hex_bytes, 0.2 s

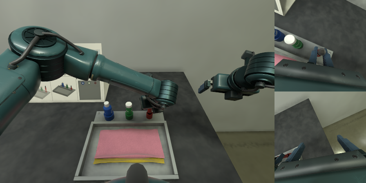R 303 318 360, 11 82 57, 98 1 -20, 110. L 56 411 385, -12 82 56, 98 -1 21, 18. Base. Head 0 41. Camera 498, 0 66 75, 100 0 0

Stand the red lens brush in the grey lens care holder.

8008008008008008000007D9800837800800800FFF800800800800800
